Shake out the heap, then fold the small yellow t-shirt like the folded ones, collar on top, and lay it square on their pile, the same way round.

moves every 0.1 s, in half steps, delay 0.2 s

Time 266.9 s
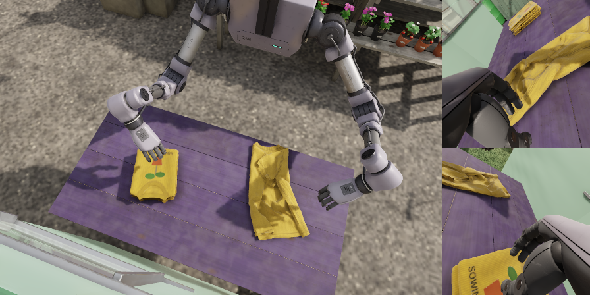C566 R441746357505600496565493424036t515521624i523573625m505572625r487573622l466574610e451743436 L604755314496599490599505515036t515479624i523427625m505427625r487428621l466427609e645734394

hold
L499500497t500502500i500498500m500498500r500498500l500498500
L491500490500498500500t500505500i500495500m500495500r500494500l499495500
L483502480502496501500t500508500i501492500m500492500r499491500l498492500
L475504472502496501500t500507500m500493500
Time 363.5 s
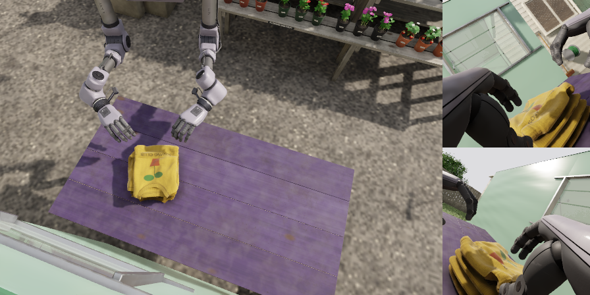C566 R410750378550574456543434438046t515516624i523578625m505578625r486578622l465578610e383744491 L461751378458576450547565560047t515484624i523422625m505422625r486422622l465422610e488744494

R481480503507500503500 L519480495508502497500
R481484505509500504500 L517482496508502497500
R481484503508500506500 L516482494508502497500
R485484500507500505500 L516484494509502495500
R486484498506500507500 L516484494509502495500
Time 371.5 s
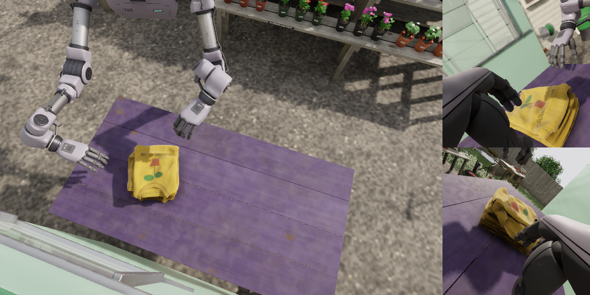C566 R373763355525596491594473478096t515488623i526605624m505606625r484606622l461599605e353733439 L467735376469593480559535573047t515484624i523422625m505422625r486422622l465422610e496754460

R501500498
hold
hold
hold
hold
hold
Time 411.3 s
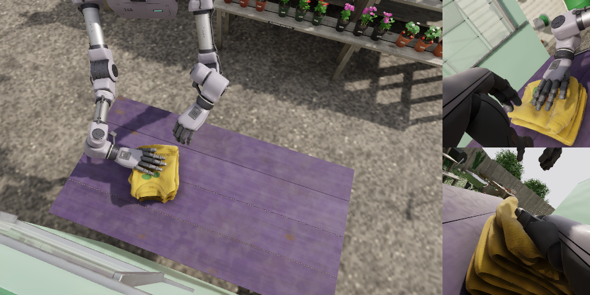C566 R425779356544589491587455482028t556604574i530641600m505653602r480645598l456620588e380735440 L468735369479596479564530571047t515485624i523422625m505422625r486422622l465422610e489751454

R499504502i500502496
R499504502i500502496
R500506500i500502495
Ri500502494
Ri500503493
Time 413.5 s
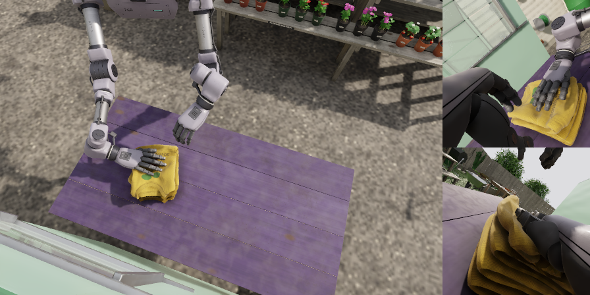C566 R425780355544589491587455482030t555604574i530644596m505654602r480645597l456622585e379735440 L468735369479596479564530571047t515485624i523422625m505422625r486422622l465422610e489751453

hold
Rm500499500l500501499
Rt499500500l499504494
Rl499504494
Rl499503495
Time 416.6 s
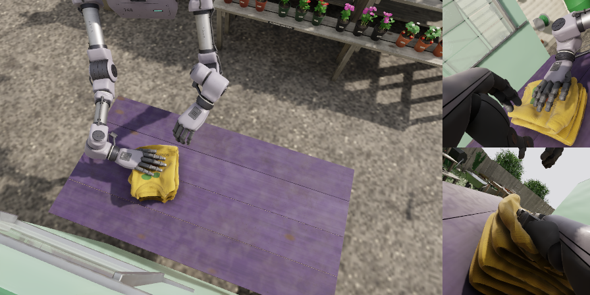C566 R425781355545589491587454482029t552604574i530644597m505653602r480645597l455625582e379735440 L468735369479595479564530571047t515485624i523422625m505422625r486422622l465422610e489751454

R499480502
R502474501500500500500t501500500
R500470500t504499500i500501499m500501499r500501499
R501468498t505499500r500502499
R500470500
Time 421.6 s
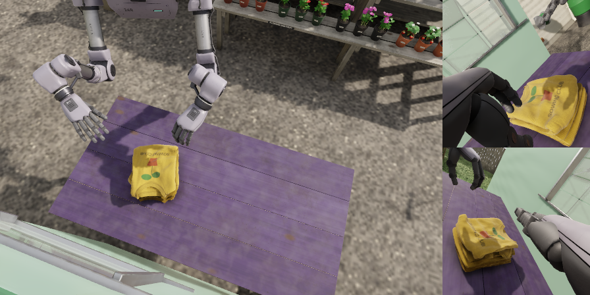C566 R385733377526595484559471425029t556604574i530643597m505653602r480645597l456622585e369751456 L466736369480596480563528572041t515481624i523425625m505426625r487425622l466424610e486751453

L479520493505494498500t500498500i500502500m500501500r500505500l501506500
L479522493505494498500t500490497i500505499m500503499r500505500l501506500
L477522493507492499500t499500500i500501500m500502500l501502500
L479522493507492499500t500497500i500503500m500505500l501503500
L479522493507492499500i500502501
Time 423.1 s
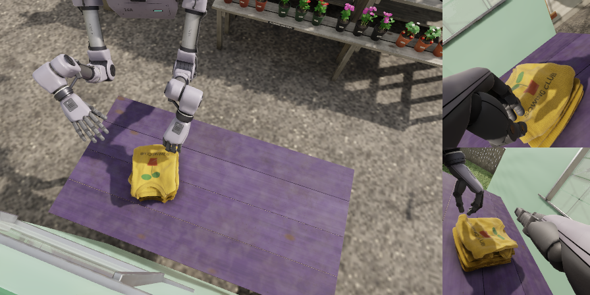C566 R385733377526595484559471425029t556604574i530643597m505653602r480645597l456622585e369751456 L453754367486599493545512588011t515466624i522440625m505440626r488438622l469438610e459752457

L495522502503494499500
L497522503501496498500
L498522504
L500522504
L502520505
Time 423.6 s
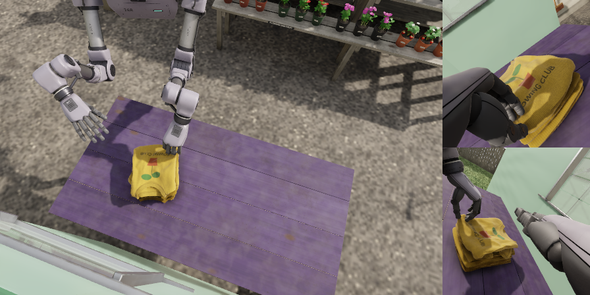C566 R385733377526595484559471425029t556604574i530643597m505653602r480645597l456622585e369751456 L451760367487599495541510591012t515467624i522439625m505440625r488438622l469438610e457752459

L502518505
L500510504
hold
hold
L500494500
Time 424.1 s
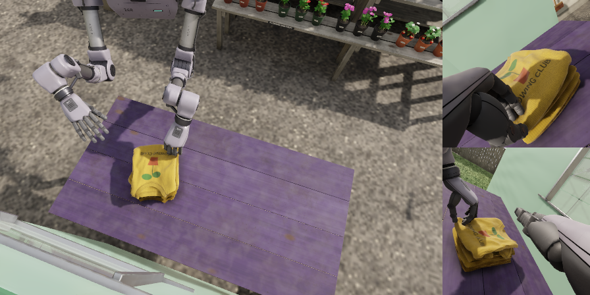C566 R385733377526595484559471425029t556604574i530643597m505653602r480645597l456622585e369751456 L452764368487599495541510591012t515467624i522439625m505440625r488438622l469438610e457754462

L502484501
L502476501
L501472503
L501470503
L502470501
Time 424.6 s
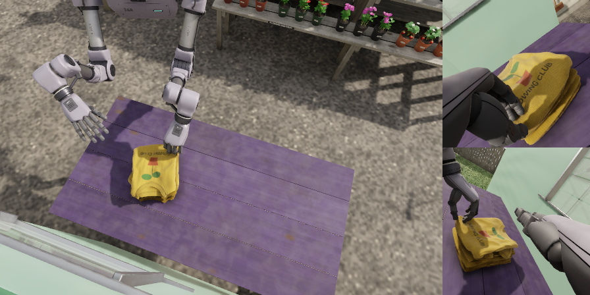C566 R385733377526595484559471425029t556604574i530643597m505653602r480645597l456622585e369751456 L452759369487599495541510591012t515467624i522439625m505440625r488438622l469438610e457753461

L500474500
L500480500
L500488500
hold
hold
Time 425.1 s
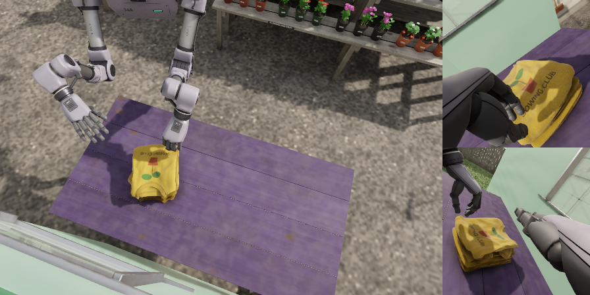C566 R385733377526595484559471425029t556604574i530643597m505653602r480645597l456622585e369751456 L452754369487599495541510591012t515467624i522439625m505440625r488438622l469438610e456752458

R499498502 L504494502t500502500i500499500m500498500r500499500l500498500
R497498503 L509488504499502502500t500505500i500495500m500495500r500496500l499495500
R496496505 L514484504497504503500t500508500i501492500m500492500r499492500l499493500
R496496505 L516484504497506503500t500510500i501490500m500490500r499490500l498490500
R496496505498500499500 L516484504497506501500t500511500i501489500m500489500r499490500l498491500
R496496505 L517482505497506501500t500512500i501489500m500489500r499489500l498489500
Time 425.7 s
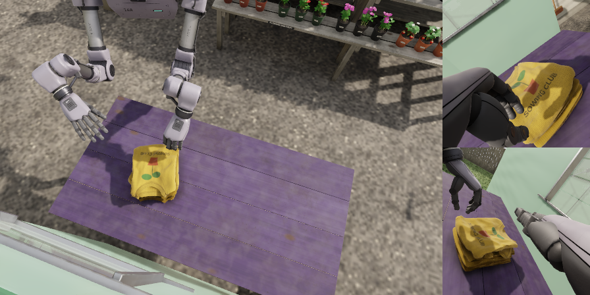C566 R385732378526595484560471425029t556604574i530643597m505653602r480645597l456622585e368752456 L454751369486599494542512590021t515471624i522435625m505435625r488435622l468434610e459752458

R495496507 L519480506497506503500t500512500i501489500m500489500r499489500l498490500
R495496507 L521480507496506505500t500512500i501489500m500489500r499489500l498492500
R495494507 L521478507496508505500t500511500i501489500m500489500r499489500l498492500
R495494507 L522478509495508502500t500511500i501489500m500489500r499489499l498492499
R495494507 L522476509495508502500t500511500i501489500m500489500r499489499l498492498
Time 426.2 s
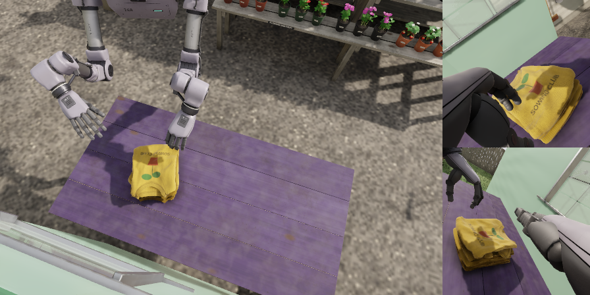C566 R383731379527595483559470425029t556604574i530643597m505653602r480645597l456622585e366752457 L459746371483598491547516587060t515491625i524416625m505416625r486416622l464417610e469753456

R494494508 L524478510497508503500t500511500i501490500m500489500r499489500l498489496
R494494508497500501500 L525478508496508505500t501511499i501490500m500489500r499489500l498489495
R492494508 L524478510496508505500t501509498i501492499m500490500r499490500l498491495
R492494508 L523478512494508504500i501495499
R492494508 L523480512495508502500t500503499
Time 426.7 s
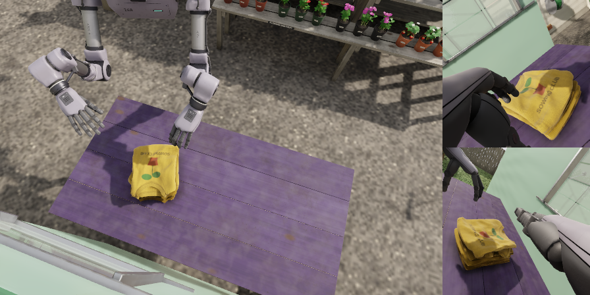C566 R382729381526595482559470426029t556604574i530643597m505653602r480645597l456622585e364752457 L464741373480597489552520583092t515507625i525400625m505400625r484400622l462404606e478753455

R494494508 L526480511495506502500
R495494507 L526480511495504502500
R495494507 L525480513495504502500
R495494507498500499500 L522482514495504502500
R495494507 L523482512495504502500
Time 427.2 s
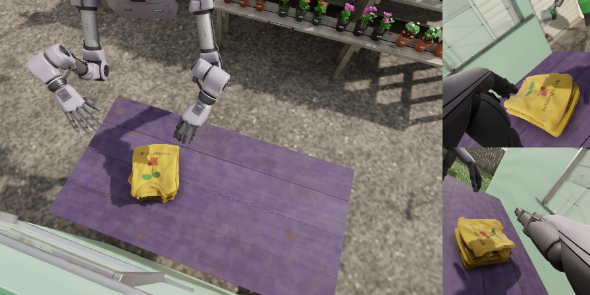C566 R380728383526595482560469426029t556604574i530643597m505653602r480645597l456622585e360752458 L471734376477596485557526578096t515512623i526395624m505394625r484393622l461401605e496752457

R495494507 L521484511495504502500
R495494507 L521484511496504500500
R495496507 L519486512496504500500
R495496507 L519488512496504500500
R496496505 L517488511495504502500
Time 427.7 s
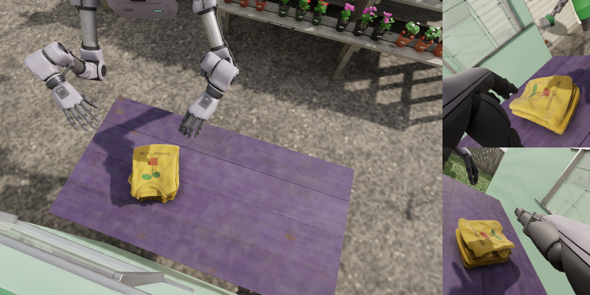C566 R379726385526595481559469426029t556604574i530643597m505653602r480645597l456622585e357753458 L477730379476595481560530575096t515512623i526395624m505394625r484393622l461401605e509750461

R497496503 L515490511
R497496503 L511492509497502501500
L507496505
hold
hold
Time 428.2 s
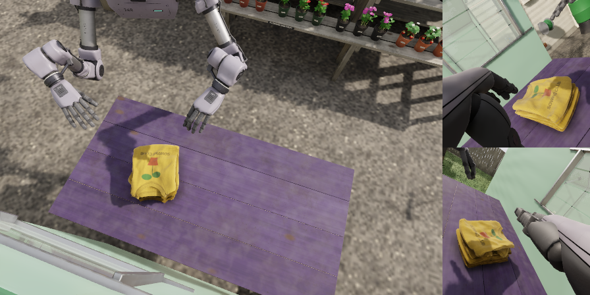C566 R378725386527595481560469426029t556604574i530643597m505653602r480645597l456622585e355752459 L480727382475594479561533572096t515512623i526395624m505394625r484393622l461401605e518747465

hold
Rt503498501i500499501
Rt518481511i499491510m500494506r500498503l500500501
Rt521453530i498482517m500479516r501489511l501497504
Rt500425544i497473521m500471519r502480516l502492509
Rt457410540i497473517m500462516r503470519l503486514
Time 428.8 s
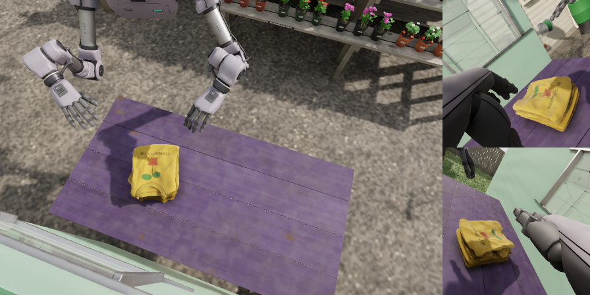C566 R378725386526595481559469426031t561600576i530641600m505652603r480645598l456622585e355752459 L481727382475594479561533572096t515512623i526395624m505394625r484393622l461401605e519747465

Rt446428522i498480511r503473513l504484513
Rt458459505m500484503l503488509
Rt481480497r501492503l501494504
Rt489492498
Rl500499501
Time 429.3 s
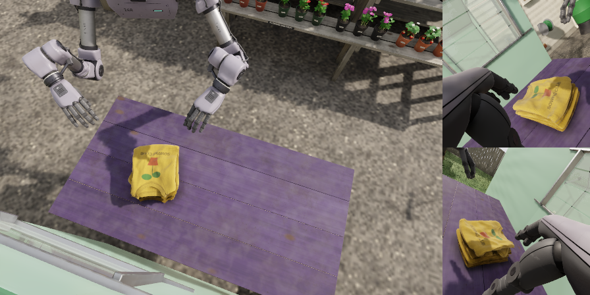C566 R378725386527595481559469426096t524493625i526605625m505607625r484608621l460604602e355752459 L481727382475594478561533572096t515512623i526395624m505394625r484393622l461401605e519747465

hold
Rt498500500
hold
hold
hold
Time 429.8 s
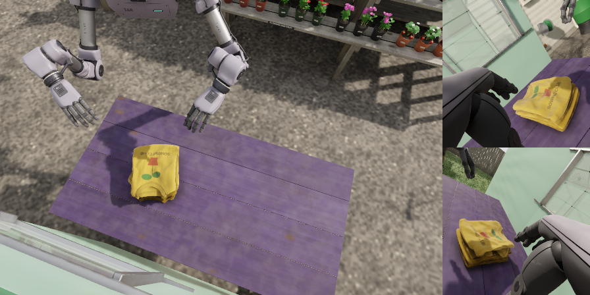C566 R378725386526595481559469426096t516488623i526604625m505607625r484607622l460602603e355752459 L481727382475594478561533572096t515512623i526395624m505394625r484393622l461401605e519747465

hold
hold
hold
hold
hold
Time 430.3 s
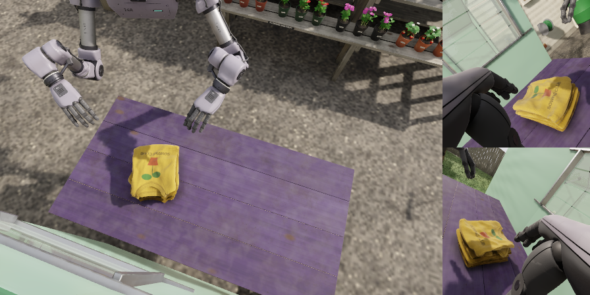C566 R378725386526595481559469426096t515488623i526604625m505607625r484607622l460602603e355752459 L481727382475594478561533572096t515512623i526395624m505394625r484393622l461400604e519747465

done
